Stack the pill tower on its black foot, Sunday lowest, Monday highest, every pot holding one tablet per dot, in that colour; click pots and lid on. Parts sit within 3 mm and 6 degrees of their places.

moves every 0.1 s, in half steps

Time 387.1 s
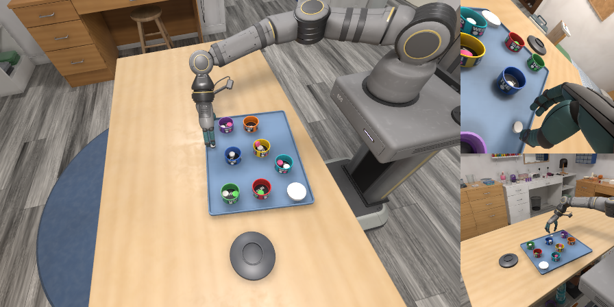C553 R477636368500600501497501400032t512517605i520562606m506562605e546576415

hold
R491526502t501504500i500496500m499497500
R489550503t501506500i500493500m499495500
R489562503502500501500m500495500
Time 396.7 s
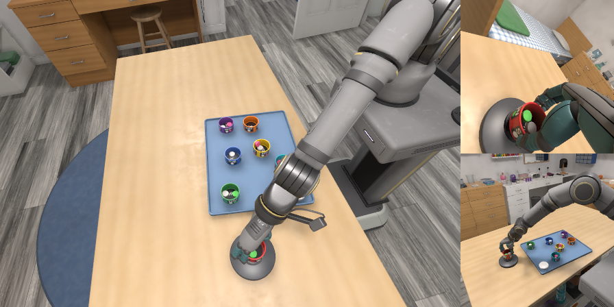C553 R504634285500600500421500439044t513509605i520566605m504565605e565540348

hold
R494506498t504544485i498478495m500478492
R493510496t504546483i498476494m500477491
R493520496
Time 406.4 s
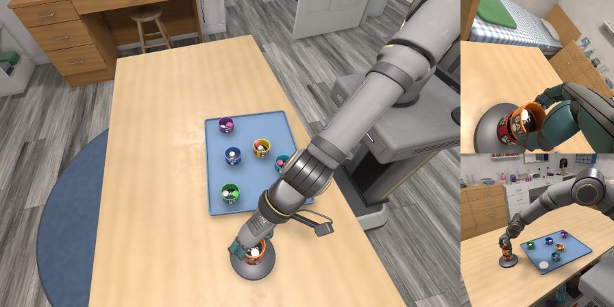C553 R504627284500600500412500452044t513511605i520567605m505568605e573538344

hold
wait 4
R493502502
hold
hold
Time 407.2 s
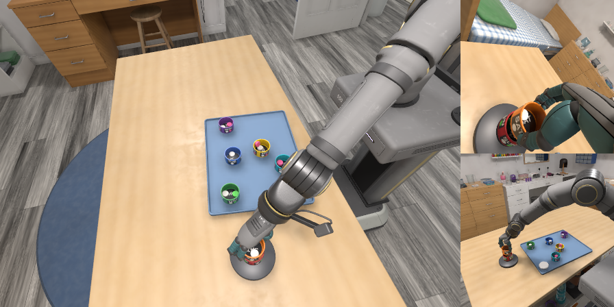C553 R503627284500600500412500452044t513511605i520567605m505568605e573538344

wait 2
R496506501t504542484i498477494m499478493
R496510499t504545482i497475494m499477493
R496520499m500477492
R498530501t504545481
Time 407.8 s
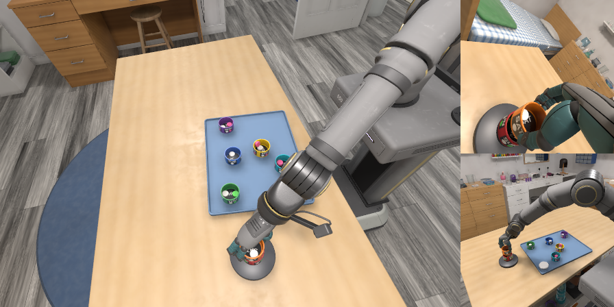C553 R503628284500600500412500452043t513512605i520567605m504568605e572539343

R498544501
R499554504501500498500
R497548503
hold
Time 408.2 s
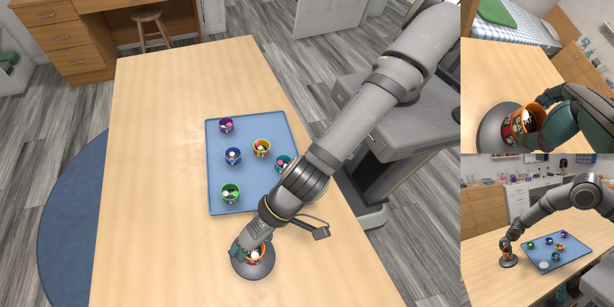C553 R504631284500600499412499452043t512510604i520566605m505566604e571541342

hold
hold
hold
R497516503t505545484i498479495m500481495
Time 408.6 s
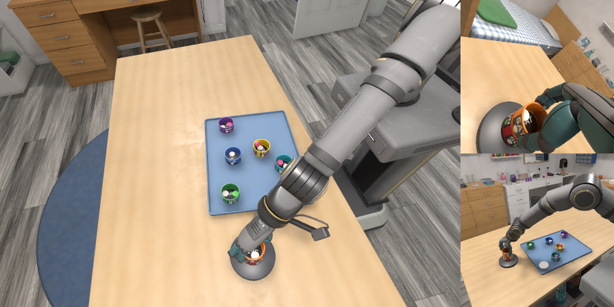C553 R503632284500600499412499452043t512509604i520565605m505566604e571542342

R497498503502500499500t504538489i499483497m500484497
R497496503t503533492i499486498m500487498
R497496503t503529494i498488498m500488498
Rt502526495i498489498m500489498
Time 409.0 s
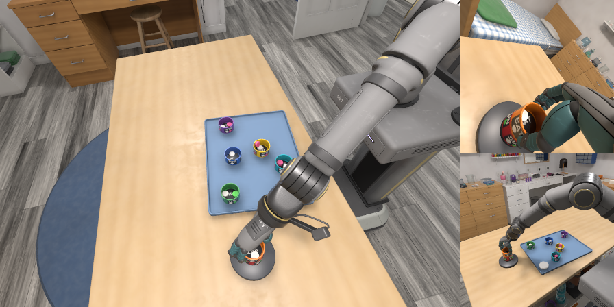C553 R503631284500600500412500452044t512509604i521566605m505566605e572541342

Rt502524496i498490499m500490498
Rt502523497i499491499m500491498
Rt501522497
Rt501516498i499493499m500493499
R496504501t500505500i499498500m500498500
Rt500499500i500501500m500501500
Rt500499500i500501500
R498502501t500499500i500502500m500502500
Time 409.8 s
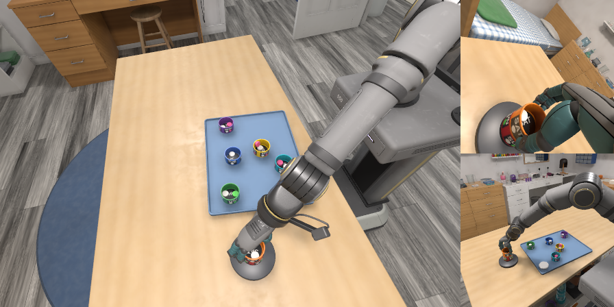C553 R503631284500600500412500452048t513506605i521568605m505568605e572540342

R497482503t500499500i500503500m500502500
R498462508t500495499i500506500m500506500
R503460538500502500500t500492499i500510500m500510500
R508470572500504500500t500494500i499507500m500507500
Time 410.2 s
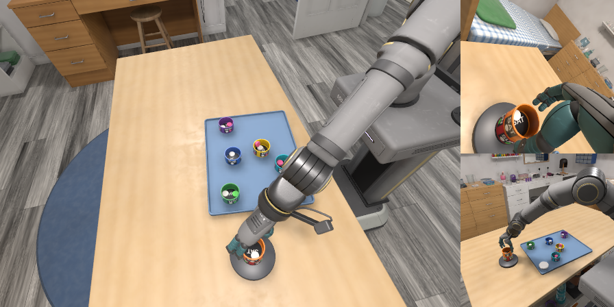C553 R504626285500600500412500452058t512502604i521574606m505574605e573537344

R512490606500508500500t500498500
R515506624501510498500
R517518633501510498500
R518524637501510498500t500501500
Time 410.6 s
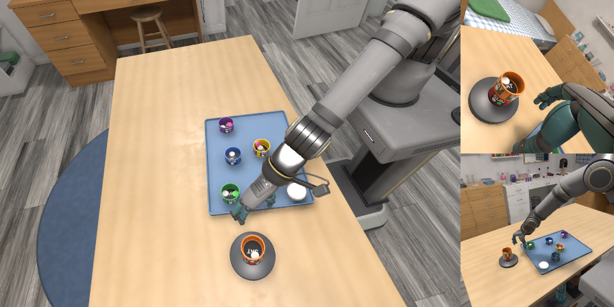C553 R507626305500600500410499457064t512500604i520577606m505577605e575528351

R518526639501508498500
R518526639501508498500
R518526637501508498500
R518526637502510499500
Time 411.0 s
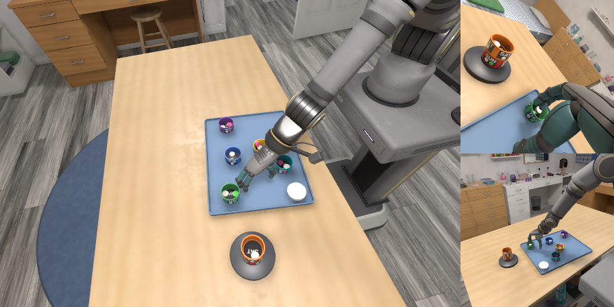C553 R510629326500600499408500461063t512501604i520577606m505577605e575523360

R518524637502510501500e515476529
R518524637500510500500e513480528
R518526637501510498500
R516524630501510498500
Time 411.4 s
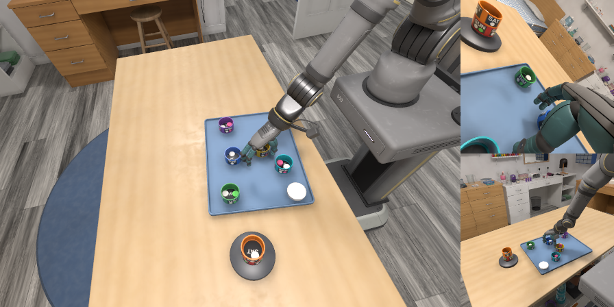C553 R513633348500600500406500466063t512501604i520577606m505577605e575520367

R514522611
R510518587
R504512555
R500508531
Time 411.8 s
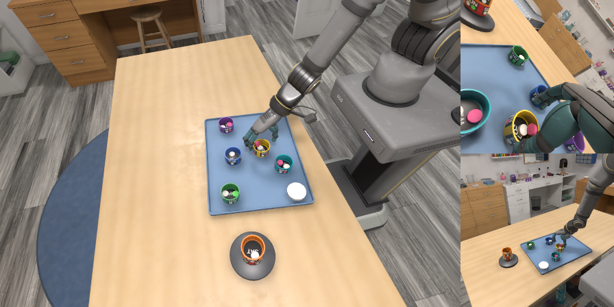C553 R516635360500600500405500468063t512501604i520577606m505577605e573519372

hold
hold
hold
hold
R495518503t500504500i500498500m500497500
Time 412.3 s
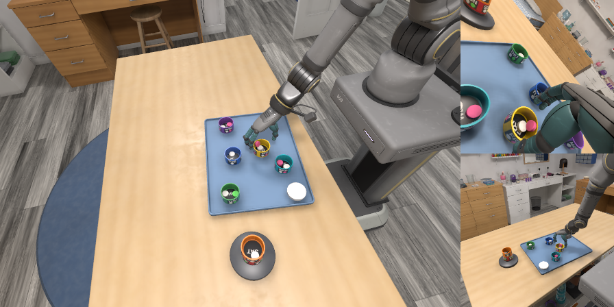C553 R516635361500600500405500468063t512501604i520577606m505577605e572519372

R495532503t500506500i500496500m500495500
R495540503
R495538503t500506500i500496500m500495500
R497526503t500505500i500496500m500495500
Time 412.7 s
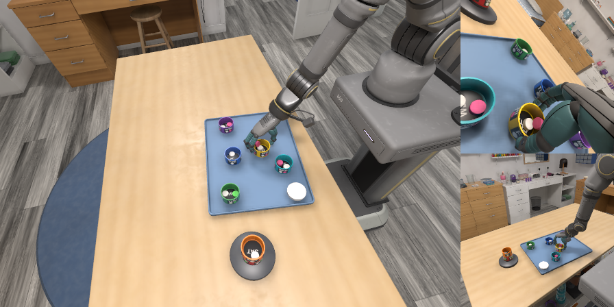C553 R516640361500600500405500468051t512508604i520573606m505571605e569523370

Rt500505500i500496500m500495500
Rt500505500i500496500m500495500
Rt500499500i500495500m501500500
Rt501506500i500498500m500497500
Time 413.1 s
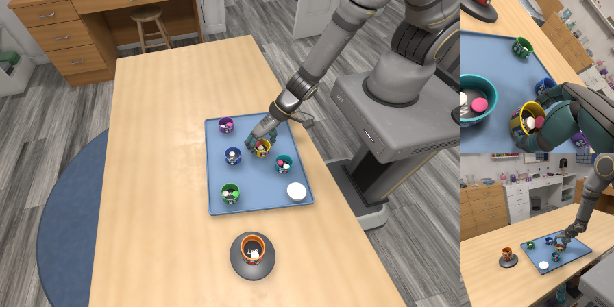C553 R516641361500600500405500468048t512508604i520569606m505569605e568524369

Rt501520497i499492499m500491498
Rt503532493i499487498m499485496
Rt503533491i499485497m500484495
Rt503533490i499483497m500483495
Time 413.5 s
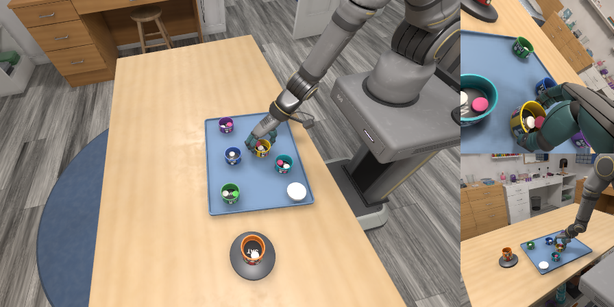C553 R516641361500600500405500468044t513512604i520569605m505568605e568524369

hold
hold
Rt503533491
R494502498
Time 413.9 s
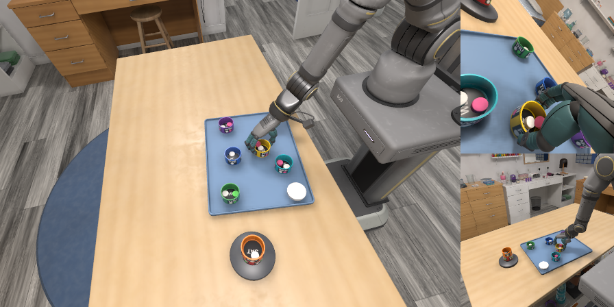C553 R516641361500600500405500468044t513512604i520569605m505568605e568524369

R492496481505500505500
R490488460512500511500
R489478433521498522500
R487472414529496530500
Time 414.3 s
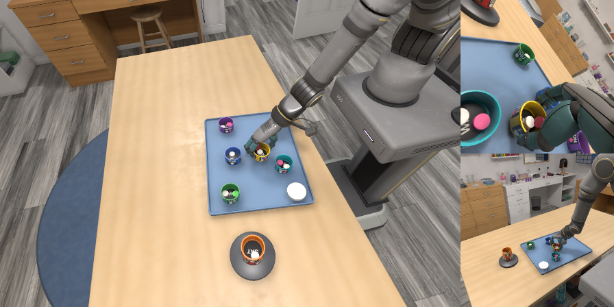C553 R515639355493599507405496468044t513512604i520569605m505568605e572524363

R487466399534492536500
R485462391536490538500
R484460386535490540500e681584353
R483458382533492540500e698616366
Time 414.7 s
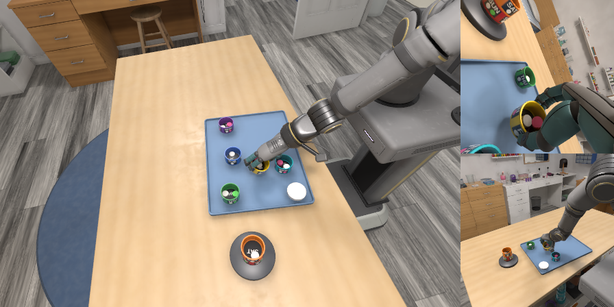C553 R512633340474593526409485462044t513512604i520569605m505568605e589530342

R482456378524490533500
R483454374515490522500
R484456378501490504500
R481458383488492489500
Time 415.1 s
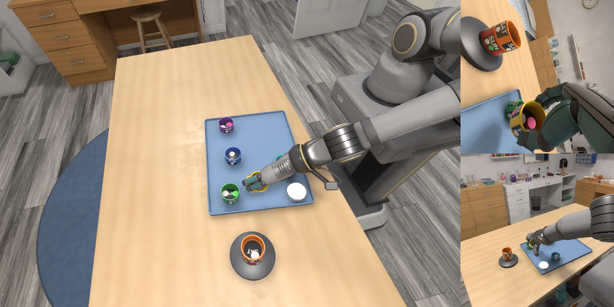C553 R509625320463587531413478456044t513512604i520569605m505568605e609544330

R479460389478492474500
R474460394472492464500
R472462393469490459500
R472466393467490458500
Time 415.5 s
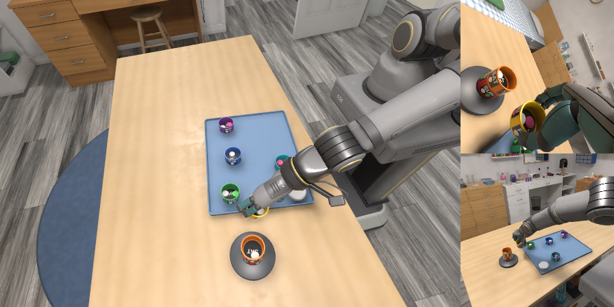C553 R507620304476595519412487455044t513512604i520569605m505568605e601538333

R473474398467492458500
R475486407469492461500
R478506426477494469500
R483522448
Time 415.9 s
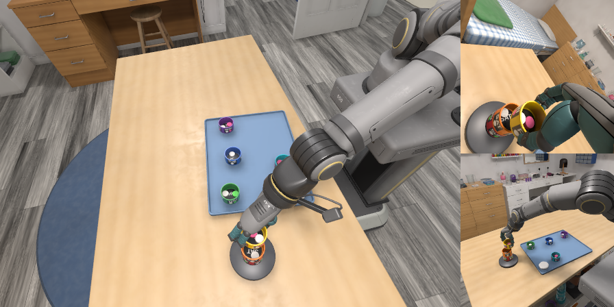C553 R504618287498600502412499452044t513512604i520569605m505568605e587537337

R489524470492498492500
hold
R497510497
hold
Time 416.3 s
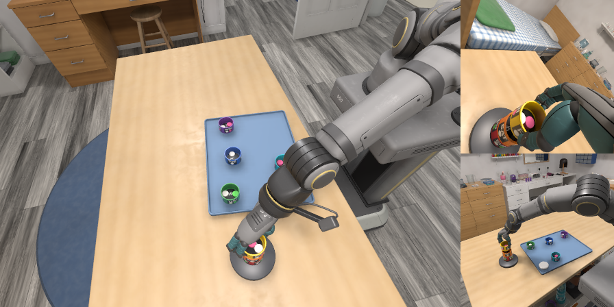C553 R504620284500600500412500452044t513512604i520569605m505568605e584540336

hold
hold
R495506503t504538487i498480496m499480494
R495510503t505544482i497477495m499477493
R495520503t505545481i497476495
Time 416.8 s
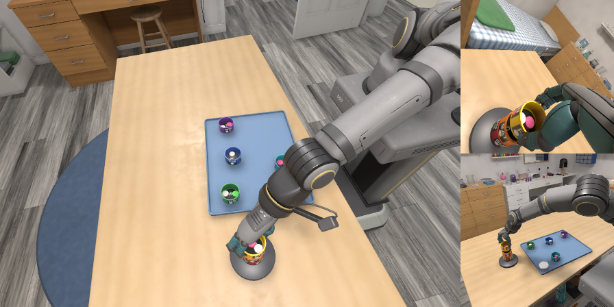C553 R503620284500600500412500452043t513512604i520568605m505568605e584540336

R497530503m500477492
R499546504501500498500
R503556505
R501548504
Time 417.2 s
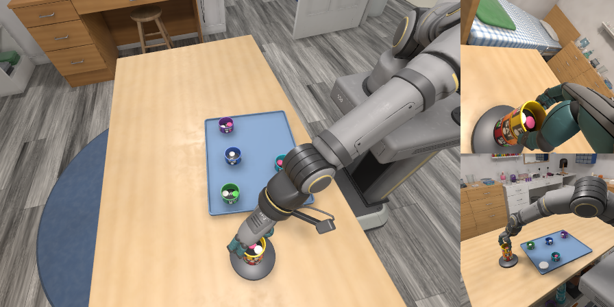C553 R504624284500600499412499452043t513512604i519568605m505567605e582541336

R501544504503500497500
R501542504
hold
hold
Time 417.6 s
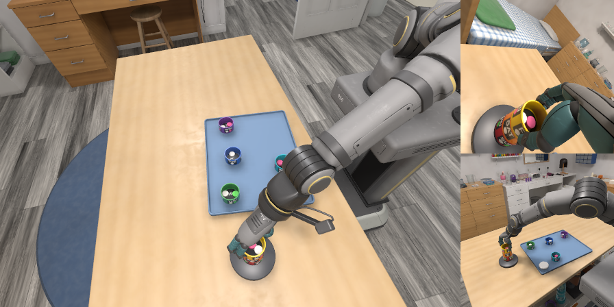C553 R503625284500600499412499452043t513511604i519568605m505567604e582542335

R499516504503500497500t504543483i499478495m500480494
R498498501501500498500t503537488i499482497m500483496
R498494501t503531492i499485498m500486497
Rt502528494i499488499m500488498
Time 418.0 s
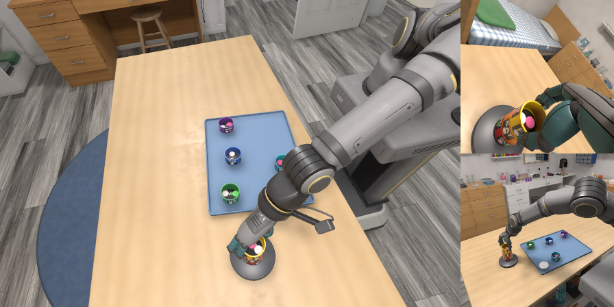C553 R503624284500600499412500452044t513511604i520568605m505567604e582542336

Rt502525495i499489499m500489498
Rt502523495i499490499
Rt501522496m500490498
Rt501521496i499490499
Rt501516498i499493500m500493499
R497502503t500505500i500498500m500497500
R495504503t500499500i500501500m500501500
Ri500501500m500501500
R497502505t500499500i500502500m500502500
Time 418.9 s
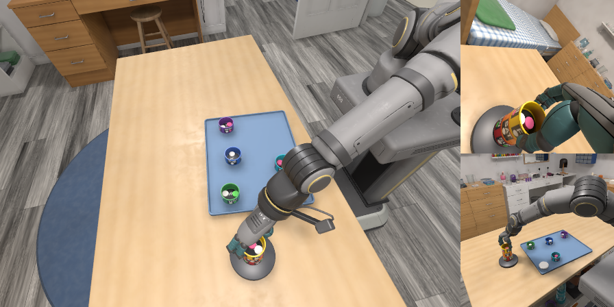C553 R503624284500600499412500452048t513508605i520570605m505569605e582541336

R492488516t500499500i500503500m500502500
R487476536t500494500i500505500m500505500
R476484570t500491500i500509500m500509500
R466504601t500493500i500506500m500507500
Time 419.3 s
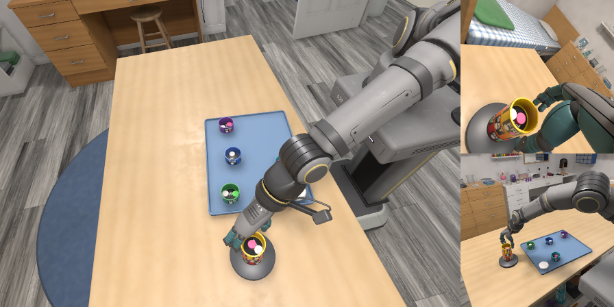C553 R502621289500600499412500452058t513503605i520575606m505574605e582538339

R458528623502502501500t500497500i500502500
R456546631
R457558632t500501500
R459564626
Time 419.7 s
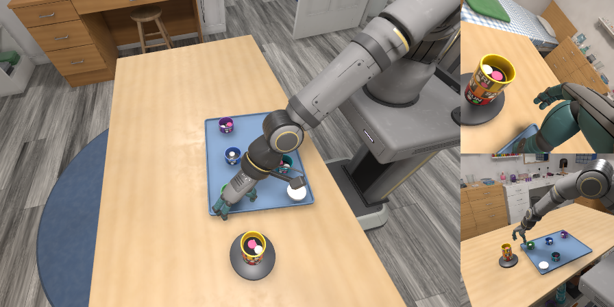C553 R496626308500600500412500453064t513500605i520578606m505578605e571532350

R465560604
R473552580
R483536549
hold
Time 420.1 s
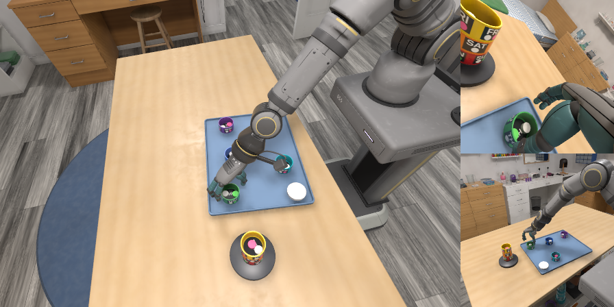C553 R491634322500600500412500453064t513501605i520578606m505578605e561533363

hold
hold
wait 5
R499504502
hold
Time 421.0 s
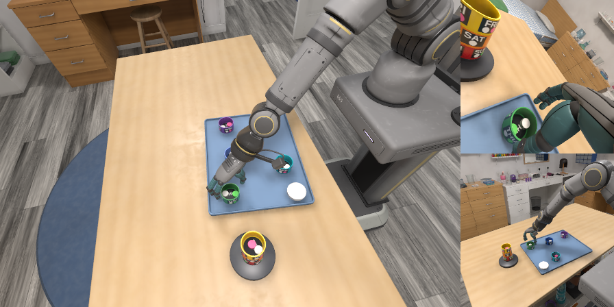C553 R491635323500600500412500453064t513501605i520578606m505578605e560534364

hold
R498504501
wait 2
R498520501t500504500i500496500m500495500
R498534501
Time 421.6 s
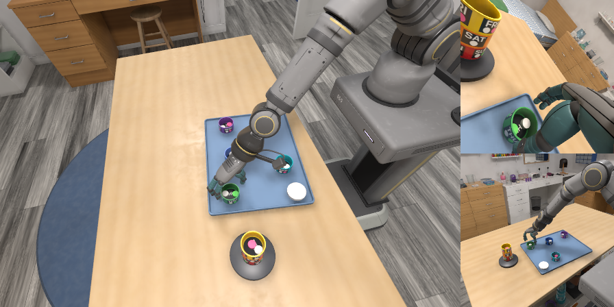C553 R491635323500600500412500453064t513501605i520577606m505578605e559534365

R498542501t500504500i500496500m500495500
R498540501499500498500t500504500i500496500m500495500
Rt500504500i500496500m500495500
Rt500504500i500496500m500495500
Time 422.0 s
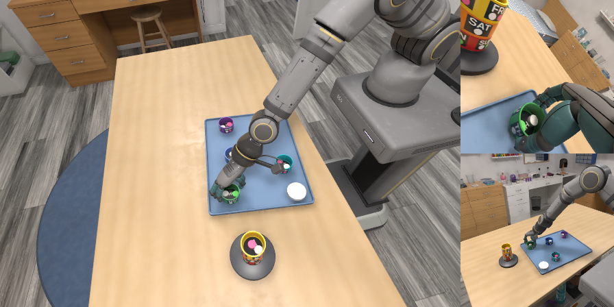C553 R491641323500600500412500453051t513507605i520571606m505570605e556537366

Rt500504500i500496500m500495500
R499506502t500499500i500495500m501500500
Ri500495500m500501500
Rt500506500i499498500m500497500
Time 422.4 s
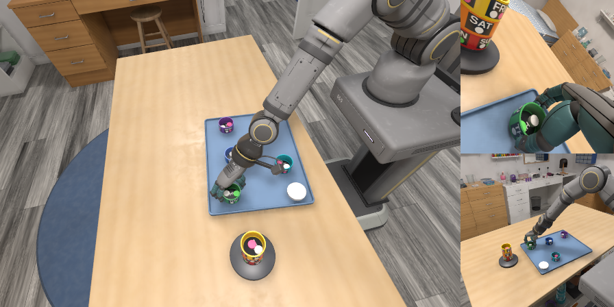C553 R491641323501600500412500453049t513506605i520567606m506569605e556537366

Rt501520498i499493499m500490498
Rt502532493i499487498m500485496
R496504501t503534491i499485497m500485495
Rt503534491i498483497m499482495
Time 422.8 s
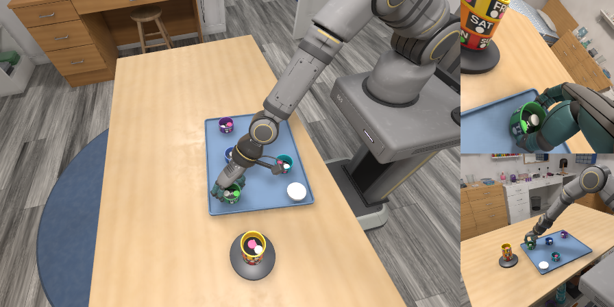C553 R491641323501600500412500453044t513510605i521567606m505567605e556537366

Ri498482496
hold
R498500501
R498482501
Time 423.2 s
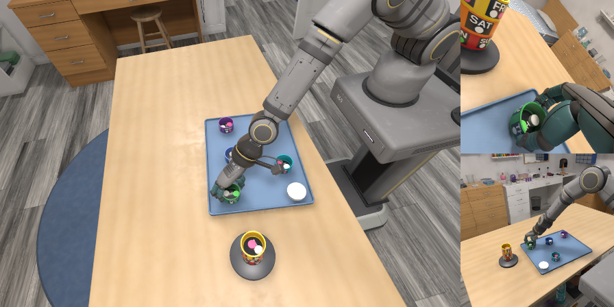C553 R491641323501600500412500453043t513510605i521566605m504566605e556537366

R498460501
R499428498
R503404490e583442449
R507390473e600444435
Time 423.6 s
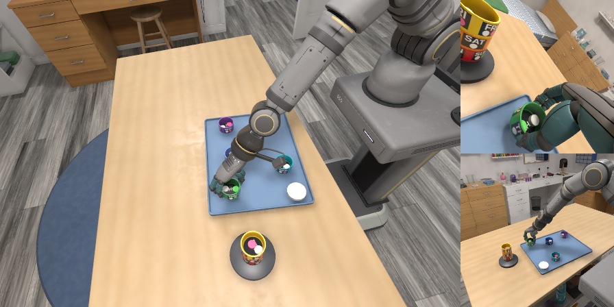C553 R491632323501600500412500453043t513510605i521566605m504566605e562532363

R513390452
R521406427
R527428406
R533454391
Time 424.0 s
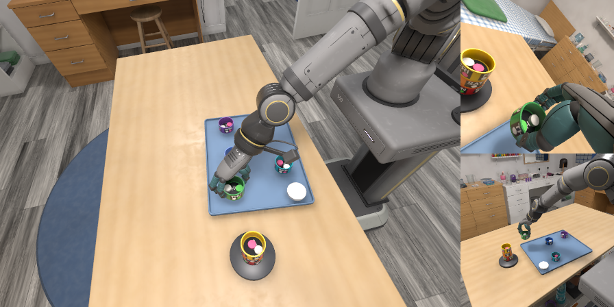C553 R494616313501600499412500453043t513510605i521566605m504566605e574527353

R535474383
R538488380
R537498383
R530506402
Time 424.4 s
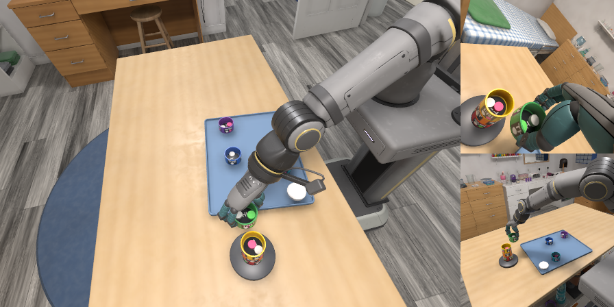C553 R500612294501600500412501453043t513510605i521566605m504566605e582532343

R522512425499498502500
R512514455
R506510479
R500508494500500500500
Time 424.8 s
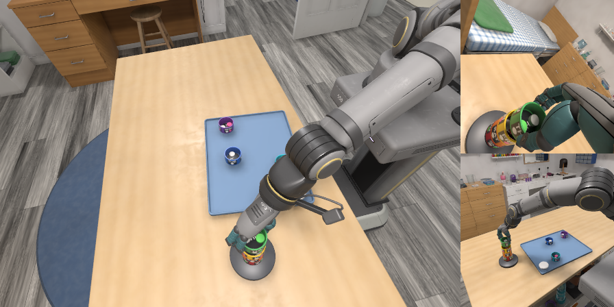C553 R504613284500600500412500452043t513510605i521566605m504566605e585536338

R498506499
hold
hold
R496506501t503539487i497480495m501480493
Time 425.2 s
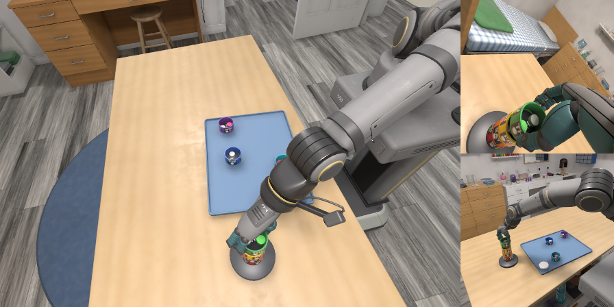C553 R504614284500600500412500453043t513510605i521566605m504566605e585537338

R493510502t504545483i497476494m500477492
R493518502t504546482
R495528503t504546481
R497544503501500498500m500476491
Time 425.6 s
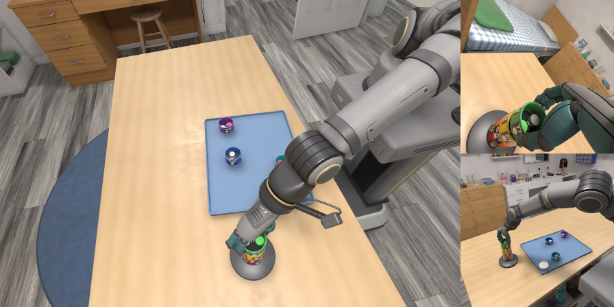C553 R503616284500600500412500452043t512511605i521566605m504566605e584538337

R501556504
R501548502
Re515518481
hold
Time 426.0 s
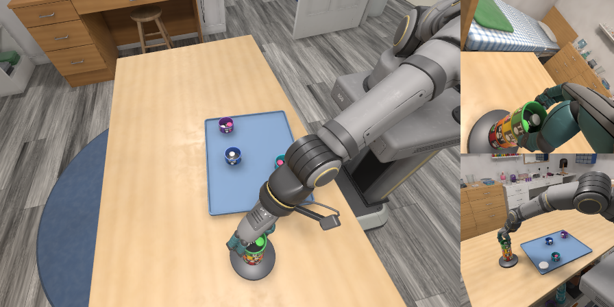C553 R503618284499600499412499453043t512510604i521566605m505566605e583539337

R501540504
hold
hold
hold
R499516504t504540487i497480496m500480495
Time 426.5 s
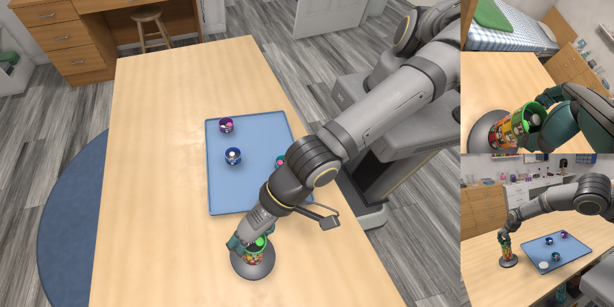C553 R503618284499600499412499453043t512510604i521566605m505566604e583539336

R497498503t503534491i498484497m500484496
R498496501t503529494i498486498m500486497
Rt502526495i498487498m500487497
R499498504500500500500t502524495i498489498m500488497
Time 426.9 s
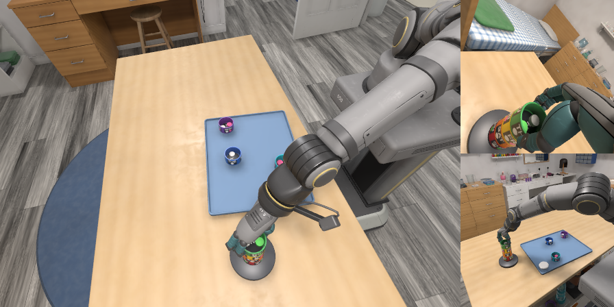C553 R503617284500600500412500453044t512509604i521566605m505566605e584539336

Rt502523496m500489497
Rt502522497i499490499m500490498
Rt501521497
Rt501515498i499493499m500492498
R498504501t500505500i499497500m500497500
Rt500499500i499500500m500500499
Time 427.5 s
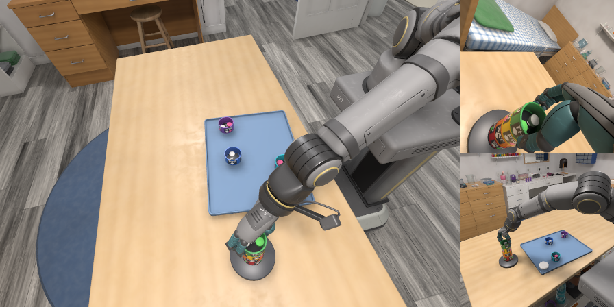C553 R503617284500600500412500453047t512508605i520567605m505567605e584538337

Rt500499500i500501500m500501500
R497502503t500499500i500502500m500502500
R497480505t500498500i500502500m500502500
R499458512t500494499i500505500m500505500
R514452543500496500500t500492500i500509500m500509500
